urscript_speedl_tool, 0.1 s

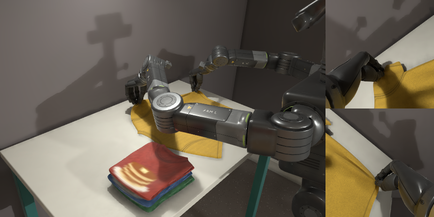R 174 588 1277, -1 100 1, -71 -2 70, 0, tips 16 39 125, 22 52 126, 5 49 126, -12 47 122, -27 49 110. L -91 574 1117, -1 100 1, 72 2 -70, 0, tips 15 -40 125, 21 -53 126, 3 -47 125, -12 -47 122, -28 -49 109. Base. Camera 629, 1 48 88, 100 -3 0

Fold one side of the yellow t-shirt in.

speedl(in_tool([0.006, -0.012, -0.010, 0.00, 0.00, 0.00]), a=5) # right
rq_move(254) # right
set_thumb([0.000, 0.000, 0.000]) # right
set_index([0.000, 0.000, 0.000]) # right
set_middle([0.000, 0.000, 0.000]) # right
set_ring([0.000, 0.000, 0.000]) # right
set_little([0.000, 0.000, 0.000]) # right
speedl(in_tool([0.000, 0.030, -0.041, 0.08, -0.03, 0.00]), a=5) # left
rq_move(255) # left
set_thumb([0.000, 0.000, 0.000]) # left
set_index([0.000, 0.000, 0.000]) # left
set_middle([0.000, 0.000, 0.000]) # left
set_ring([0.000, 0.000, 0.000]) # left
set_little([0.000, 0.000, 0.000]) # left
set_base([0.000, 0.000, 0.00])
